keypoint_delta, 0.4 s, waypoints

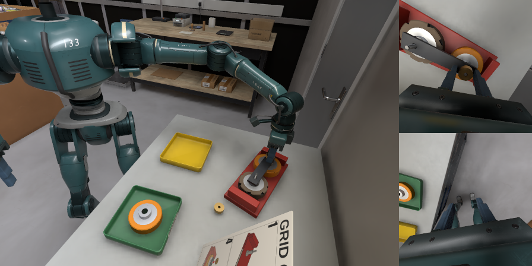R -436 377 283, -1 100 0, -97 -1 -25, 51. L 274 493 519, 0 100 1, 39 -1 92, 38. Base. Camera 583, 3 61 79, 100 -4 0

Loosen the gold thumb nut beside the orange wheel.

R500500500 L500501500485500465515499535 B500500500
